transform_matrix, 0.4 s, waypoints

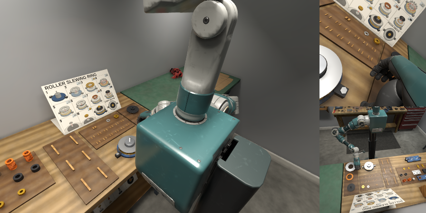R 429 -261 75, 5 3 -100, 100 2 5, 56, tips 15 11 124, 21 82 125, 4 82 125, -12 84 121, -27 88 109. Base. Camera -78 294 757, 49 -66 -57, -75 -65 11
matrix: -0.021 0.998 0.053 0.429 0.999 0.019 0.029 -0.261 0.028 0.054 -0.998 0.075; gripper: 0.056; thumb: 0.015 0.011 0.124; index: 0.021 0.082 0.125; middle: 0.004 0.082 0.125; ring: -0.012 0.084 0.121; little: -0.027 0.088 0.109
base: 0.000 0.000 0.000

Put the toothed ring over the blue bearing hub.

matrix: -0.015 1.000 0.012 0.440 1.000 0.015 0.008 -0.354 0.008 0.012 -1.000 0.068; gripper: 0.049; thumb: 0.015 0.014 0.124; index: 0.021 0.080 0.125; middle: 0.004 0.080 0.125; ring: -0.012 0.081 0.121; little: -0.027 0.083 0.109
